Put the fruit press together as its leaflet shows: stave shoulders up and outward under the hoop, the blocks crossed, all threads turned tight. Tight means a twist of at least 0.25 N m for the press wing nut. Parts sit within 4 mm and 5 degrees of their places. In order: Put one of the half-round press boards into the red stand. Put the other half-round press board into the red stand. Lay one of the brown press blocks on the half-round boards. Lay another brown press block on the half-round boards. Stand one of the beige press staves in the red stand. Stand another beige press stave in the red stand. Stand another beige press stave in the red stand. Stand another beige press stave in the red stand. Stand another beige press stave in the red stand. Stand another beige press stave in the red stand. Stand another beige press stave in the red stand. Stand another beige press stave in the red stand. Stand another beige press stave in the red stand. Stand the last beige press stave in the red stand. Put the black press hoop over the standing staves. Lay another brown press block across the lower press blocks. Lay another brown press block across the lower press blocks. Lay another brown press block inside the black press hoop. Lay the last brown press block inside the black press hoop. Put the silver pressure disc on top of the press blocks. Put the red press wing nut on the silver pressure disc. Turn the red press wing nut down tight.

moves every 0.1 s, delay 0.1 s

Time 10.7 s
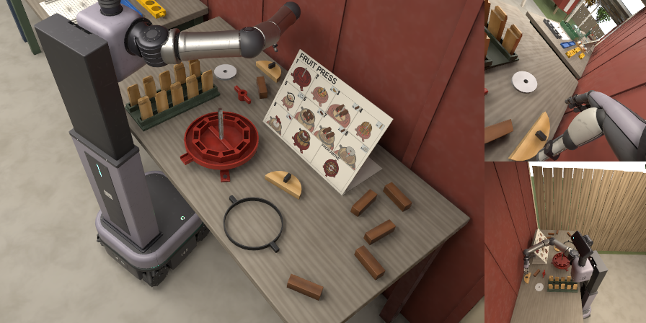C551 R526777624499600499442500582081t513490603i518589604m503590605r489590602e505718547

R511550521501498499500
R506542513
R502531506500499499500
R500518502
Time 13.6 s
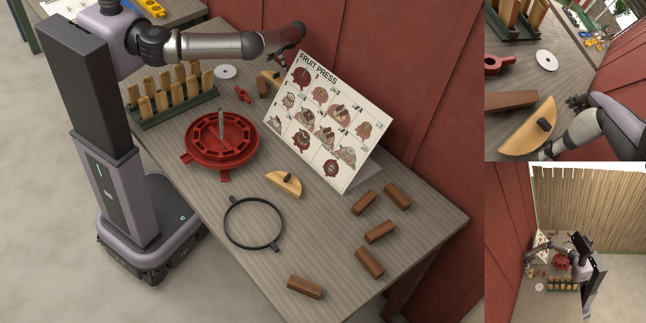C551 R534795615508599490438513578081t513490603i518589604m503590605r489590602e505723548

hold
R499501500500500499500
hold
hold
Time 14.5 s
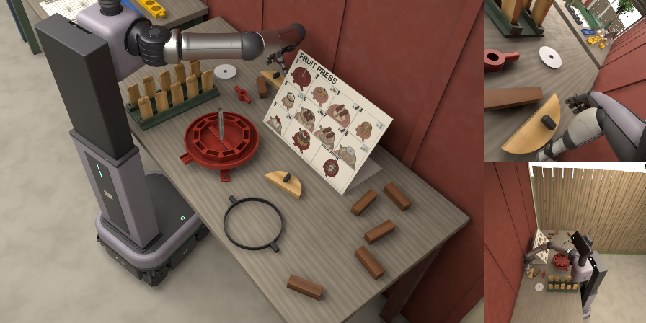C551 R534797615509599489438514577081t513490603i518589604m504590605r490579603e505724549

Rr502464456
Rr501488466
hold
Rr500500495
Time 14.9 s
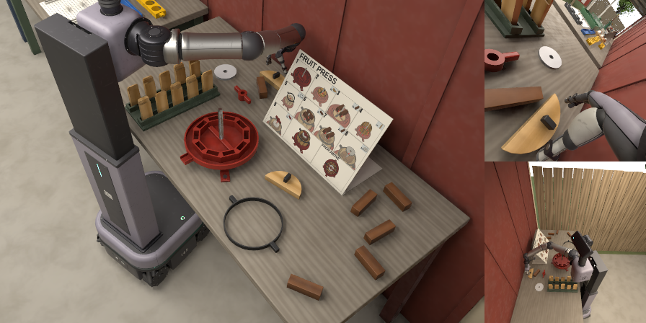C551 R534797615509599489438514577081t513489603i520589604m505590605r491534557e505724549

R498500500t500504501i500494501m500496500
R498509500t500512501i500485501m500488500
R498518500m500488500
R499524500t500513500i500489500m500488500
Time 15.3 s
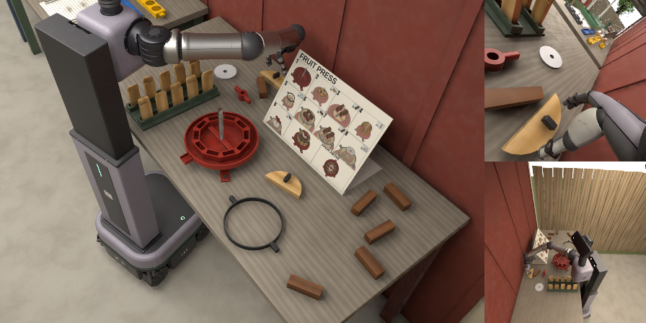C551 R534799615509599489438514577071t513497605i520578606m505582605r491534556e505724549

R499522500t500511500i500489500m500488500
R499514500t500513500i500488500m500488500
R499506500500500500500t500513500i500488500m500488500
Rt500511500i500495500m500489500
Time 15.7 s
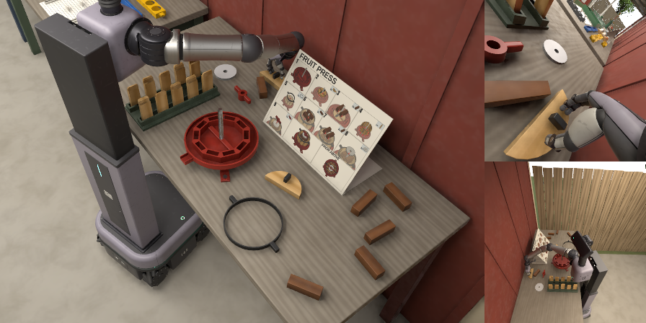C551 R534806615509599489438514577038t513513605i520563605m505565605r491533556e504728552

Rt500505500i500495500m500495500
Rt500503500m500496500
Rt500503500i500494500m500495500
Rt500504500i500494500m500495500
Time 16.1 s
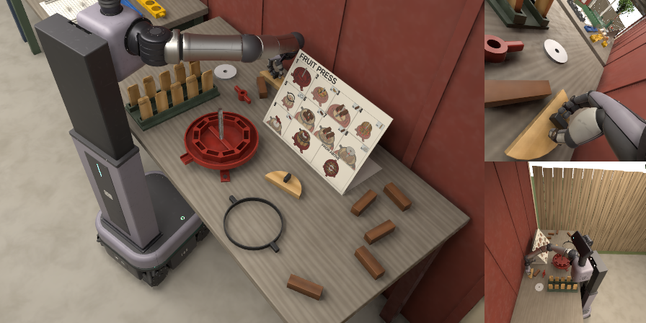C551 R534806615509599489438514577027t513519605i520558606m505559605r491533556e504728552

Rt500505500i500494500m500495500
Rt500505500i500494500m500495500
Rt500505500i500494500m500495500
Rt500505500i500494500m500494500
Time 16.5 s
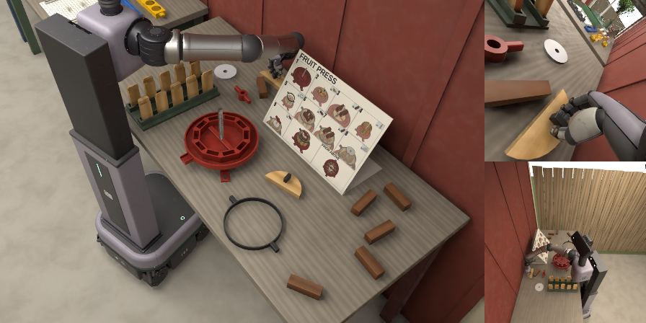C551 R534806615509599489438514577013t513525605i520550606m505552606r491533556e504728552

Rt500505500i500500499m500494500
Rt500501500i500501499m500494500
Rt500505498i499495498m500498498
Rt501513495i499491498m499495496r500500498
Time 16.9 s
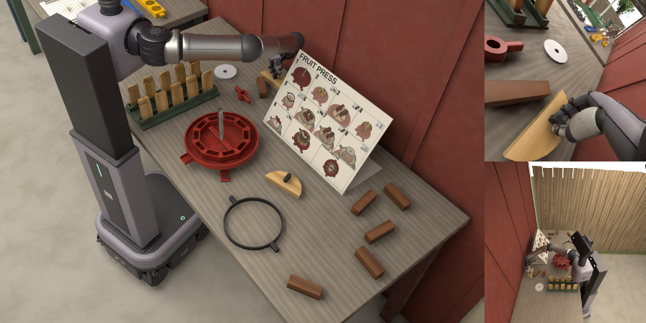C551 R534806615509599489438514577010t513526605i520549605m506548606r491533556e504728552

Rt502521492i498488497m499492495
Rt502521492r500500497
Ri498489496m500492496
Rr500500498
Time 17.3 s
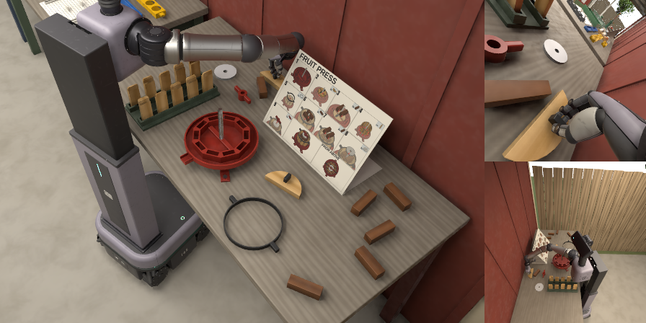C551 R534806615509599489438514577007t513527604i520547606m505547605r491534553e504728552

Rr500500498
Rr500500498
hold
Rr500500498
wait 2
Rr500501498
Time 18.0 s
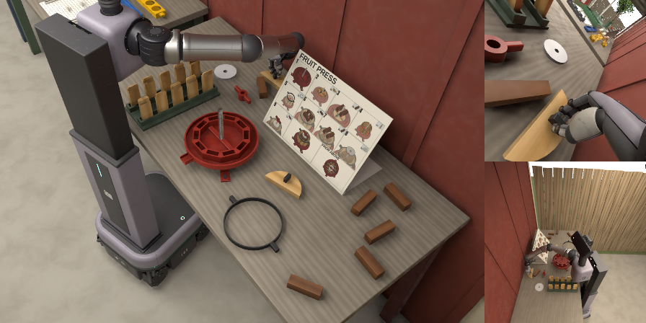C551 R534806615508599489438514577007t513527604i521547606m506547605r491534548e504728552

hold
R499499499
hold
Ri497489495m499493497r500501499
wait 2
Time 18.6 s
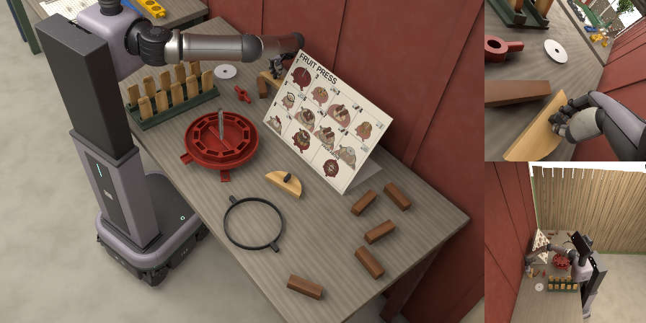C551 R534806615509599489438514577007t513527604i520546605m506547605r491535547e504728552

R498483500
R498467499
R496453498
R490449494
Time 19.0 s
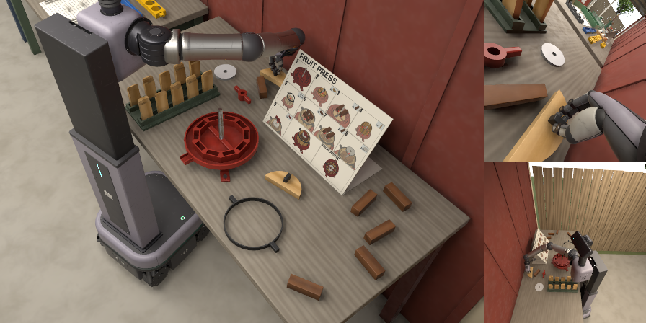C551 R534799615509599489438514577007t512528604i520547605m506548605r491535547e504726550

R479452486t504520492m499492496r500501500e501477464
R467458477e498482451
R458464470
R453468467
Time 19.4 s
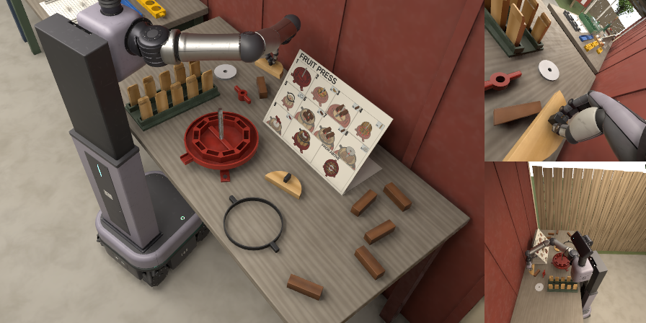C551 R525782608509599489438514577007t513528604i520547605m506548605r491536547e504716533

R451474466
R453480468
R462490474
R473498482
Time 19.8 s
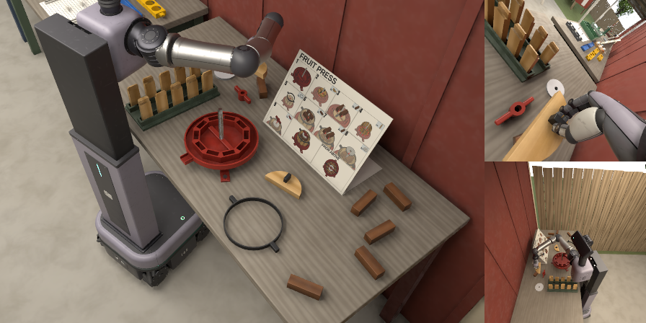C551 R511775598509599489438514577007t513528604i520547605m505548605r491536547e501716519

R485502490
R493502496
hold
hold
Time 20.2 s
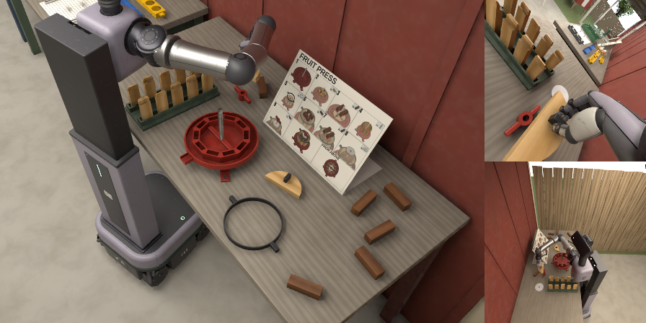C551 R506776594509599489438514577007t513528604i520547605m505548605r491536547e498718513

Rt504519493i497487495
hold
B496496494
B490490484
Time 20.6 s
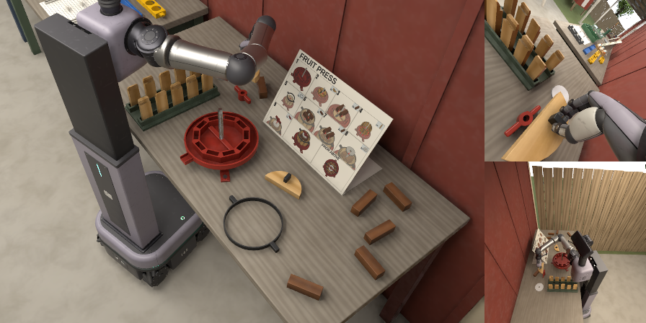C551 R506776593509599489439514578007t513528604i519547606m505548605r491536547e498718511

B483484473
B476478462
R498498498 B469472451
B463467443
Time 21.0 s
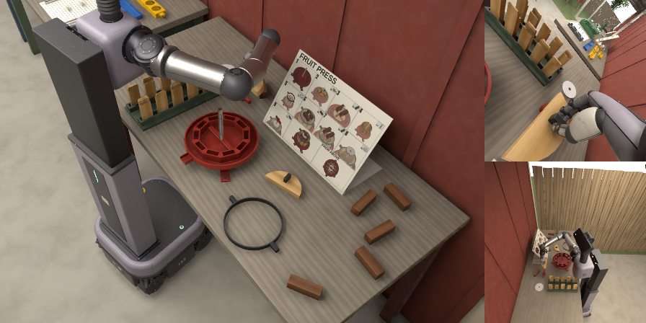C551 R510776572508599488446514583007t513528604i519547606m505548605r491536547e495718495

B458463436
B454460429
Rt502519493m499493497 B451458425
B450457423
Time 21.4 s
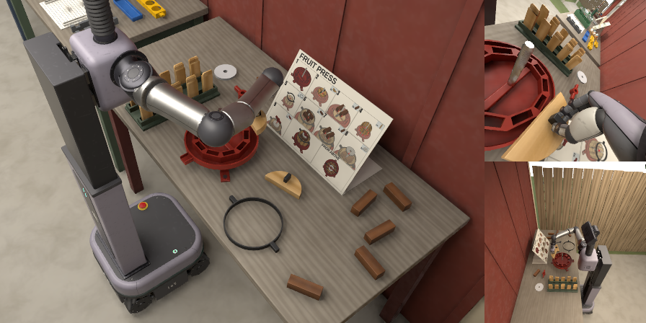C551 R511776523505599487463514592007t513528604i519547606m505548605r491536547e483718453

B449457422
B449457422
B451458425
B455461430
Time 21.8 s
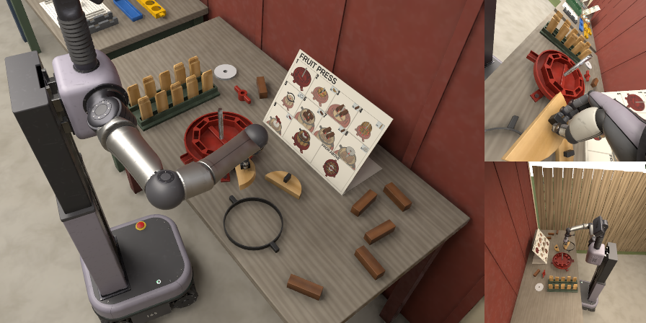C551 R498776461501599486488514598007t513528604i519547606m505548605r491536547e449717396

B459464436
B464468444
B470473453
B476478462
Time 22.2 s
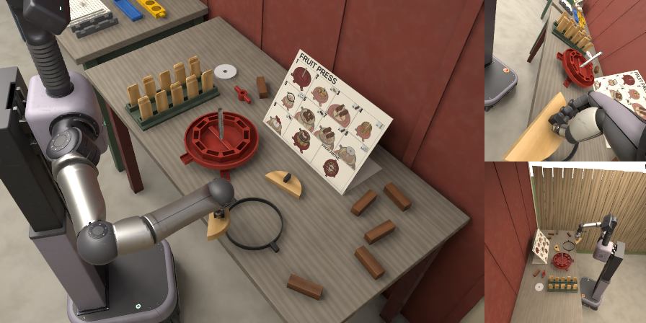C551 R482776426499599486504514599007t513528604i519547606m505548605r491536547e427717372

B483484473
B491491485
hold
hold
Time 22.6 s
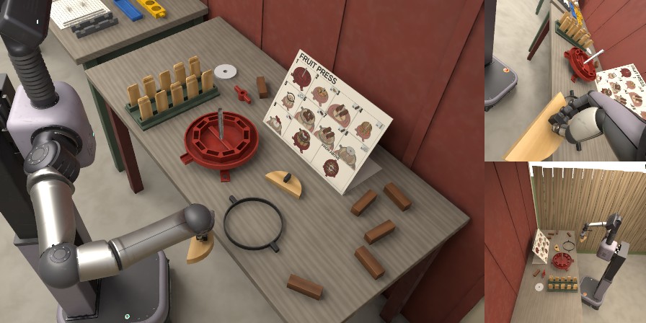C551 R473775411499599486511514598007t513528604i519547606m505548605r491536547e412717359

Rt502518494i498486494
hold
hold
hold
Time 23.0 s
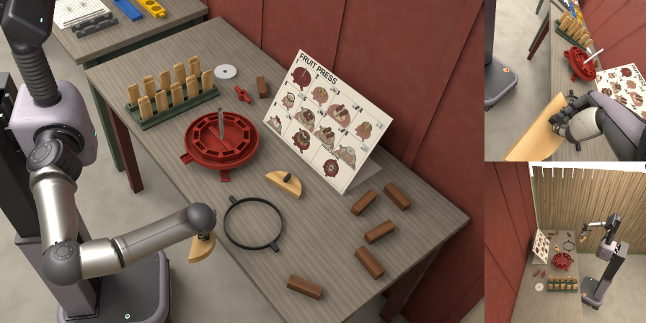C551 R474776412498599486511514598007t512528604i518547606m505547605r491536547e412718360

hold
hold
R500488502500506500500
R501476503500512500500
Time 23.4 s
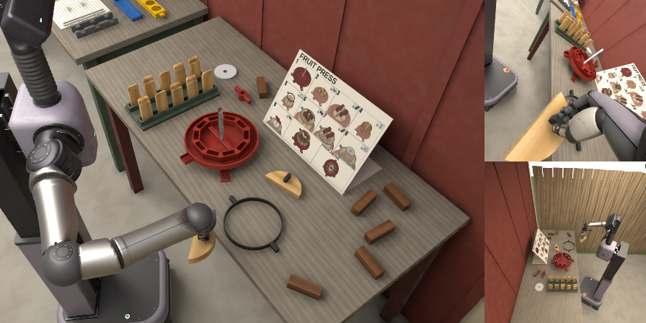C551 R474775412498599486512514598007t512528605i518547606m505547605r491536547e411718359

R503465507500518500500
R505461512500521500500
R508462518500522500500
R511465524500523500500t501519493m500494497
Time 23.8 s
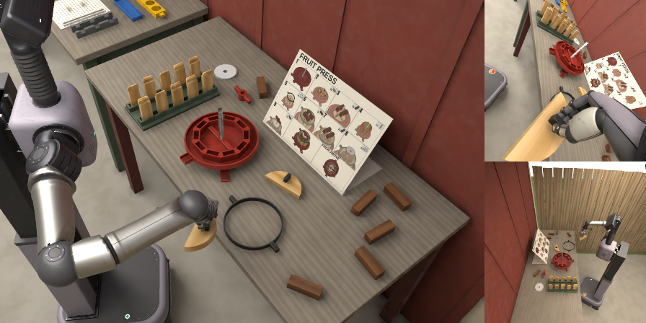C551 R476764414495599487532514594007t512528605i518547606m505547605r491536547e410717359

R513469529500523500500
R515473534500523500500
R515479537500523500500
R515484540500523500500
